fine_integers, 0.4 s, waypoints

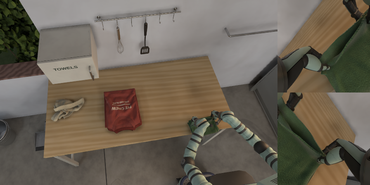R 586 -62 852, -17 -3 -98, 97 19 -17, 0, tips 13 30 105, 18 43 106, 4 43 105. L 562 102 851, -18 -1 -98, -98 -8 18, 1, tips 13 -30 106, 19 -44 106, 3 -43 106. Base. Camera 138 614 2335, 46 -7 -89, -14 -99 0
58636,-6166,85217,-19265,-23312,2030,28,1312,3018,10531,1795,4294,10559,410,4318,10531,56165,10176,85067,22140,-20379,-1875,91,1272,-2974,10596,1863,-4359,10596,316,-4291,10603,0,0,0

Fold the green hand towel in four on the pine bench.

58810,-6072,84328,-19261,-23312,2042,0,1777,6952,8249,1479,1792,9092,408,2969,9689,56421,10217,84188,22130,-20372,-1888,0,1869,-7203,8117,1410,-1663,9023,489,-2880,9722,2,-21,3
